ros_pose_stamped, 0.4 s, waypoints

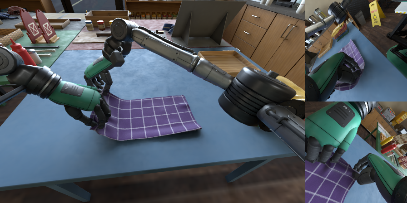R 564 120 70, 1 -2 -100, 0 100 -2, 0, tips 16 43 122, 20 57 125, 4 57 124, -13 54 122, -28 56 110. L 430 119 69, -1 -7 -100, 0 100 -7, 0, tips 16 -43 122, 21 -58 125, 4 -56 124, -13 -53 122, -28 -55 109. Base. Head -6 30. Camera 205 -9 377, 70 -9 -71, -10 -99 3
right_pose: {position: {x: 0.5635, y: 0.1205, z: 0.0704}, orientation: {x: 0.000, y: 1.000, z: -0.008, w: 0.005}}
right_gripper: {position: 0.0000}
right_thumb: {thumb_x: 0.0161, thumb_y: 0.0431, thumb_z: 0.1219}
right_index: {index_x: 0.0204, index_y: 0.0574, index_z: 0.1250}
right_middle: {middle_x: 0.0043, middle_y: 0.0571, middle_z: 0.1241}
right_ring: {ring_x: -0.0127, ring_y: 0.0538, ring_z: 0.1220}
right_little: {little_x: -0.0275, little_y: 0.0557, little_z: 0.1096}
left_pose: {position: {x: 0.4303, y: 0.1190, z: 0.0686}, orientation: {x: 0.002, y: -0.999, z: 0.033, w: 0.005}}
left_gripper: {position: 0.0000}
left_thumb: {thumb_x: 0.0161, thumb_y: -0.0431, thumb_z: 0.1219}
left_index: {index_x: 0.0205, index_y: -0.0578, index_z: 0.1252}
left_middle: {middle_x: 0.0037, middle_y: -0.0561, middle_z: 0.1242}
left_ring: {ring_x: -0.0125, ring_y: -0.0533, ring_z: 0.1221}
left_little: {little_x: -0.0280, little_y: -0.0551, little_z: 0.1094}
base: {forward: 0.0000, left: 0.0000, turn_left: 0.000}
head: {pan: -0.105, tilt: 0.521}

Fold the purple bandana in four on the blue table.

right_pose: {position: {x: 0.5646, y: 0.0816, z: 0.1118}, orientation: {x: -0.009, y: 1.000, z: 0.012, w: 0.005}}
right_thumb: {thumb_x: 0.0171, thumb_y: 0.0519, thumb_z: 0.1187}
right_index: {index_x: 0.0204, index_y: 0.0492, index_z: 0.1219}
right_middle: {middle_x: 0.0043, middle_y: 0.0531, middle_z: 0.1230}
right_ring: {ring_x: -0.0127, ring_y: 0.0522, ring_z: 0.1220}
right_little: {little_x: -0.0275, little_y: 0.0542, little_z: 0.1096}
left_pose: {position: {x: 0.4316, y: 0.0796, z: 0.1094}, orientation: {x: 0.009, y: -1.000, z: 0.007, w: 0.008}}
left_thumb: {thumb_x: 0.0172, thumb_y: -0.0530, thumb_z: 0.1179}
left_index: {index_x: 0.0201, index_y: -0.0489, index_z: 0.1221}
left_middle: {middle_x: 0.0040, middle_y: -0.0544, middle_z: 0.1232}
left_ring: {ring_x: -0.0124, ring_y: -0.0532, ring_z: 0.1216}
left_little: {little_x: -0.0280, little_y: -0.0543, little_z: 0.1094}
base: {forward: 0.0002, left: 0.0001, turn_left: 0.000}
